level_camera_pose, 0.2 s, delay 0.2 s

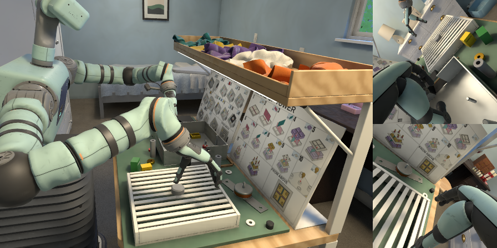R 41 375 560, 0 100 0, 100 0 1, 81, tips 13 -10 103, 18 89 104, 3 90 105. L -41 375 974, 12 99 -3, -33 7 94, 21, tips 13 -16 91, 13 -63 92, 5 -37 63. Base. Camera 521, 2 37 93, 100 -4 0
R510594390500600500600500501081t500500500i500500500m500500500 L490594494512599497467507594021t500500500i500500500m500500500 B500500500

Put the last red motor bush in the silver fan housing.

L471606490513599492503508600022t500501500
